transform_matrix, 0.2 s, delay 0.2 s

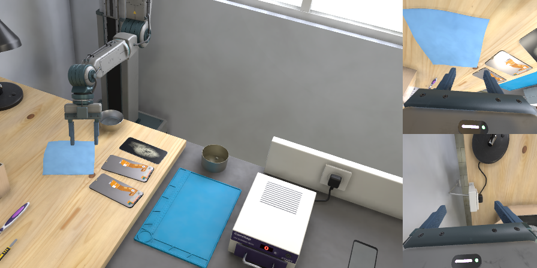R 724 -240 284, 0 0 -100, 0 100 0, 110. L 670 330 76, 46 26 -85, -49 87 1, 62. Camera 1561 995 1060, -73 -23 -65, -37 92 9
right matrix: -1.000 0.000 -0.002 0.724 0.000 1.000 -0.001 -0.240 0.002 -0.001 -1.000 0.284; gripper: 0.110
left matrix: -0.743 -0.488 0.457 0.670 -0.412 0.873 0.261 0.330 -0.527 0.006 -0.850 0.076; gripper: 0.062

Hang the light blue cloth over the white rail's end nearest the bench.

right matrix: -1.000 0.000 -0.001 0.724 0.000 1.000 -0.001 -0.239 0.001 -0.001 -1.000 0.284
left matrix: -0.739 -0.488 0.464 0.670 -0.413 0.873 0.259 0.330 -0.532 -0.001 -0.847 0.029; gripper: 0.041
